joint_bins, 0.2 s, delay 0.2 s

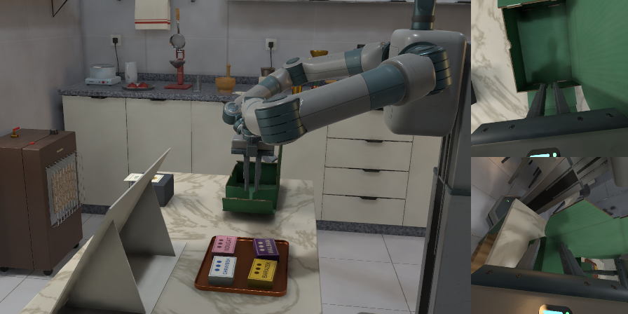R joints 78 34 -106 80 -41 82 12, 488 -128 91, -67 48 -56, -4 74 67, 49. L joints 74 36 -91 113 -105 77 -9, 530 110 76, 2 -14 -99, -100 -5 -1, 19. Torso joints 773. Base. Camera 340 1572 595, 16 -95 -28, -99 -17 2

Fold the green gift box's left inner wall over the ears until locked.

128 107 116 106 124 147 144 108 128 128 128 128 128 128 128 43 128 128 128 128
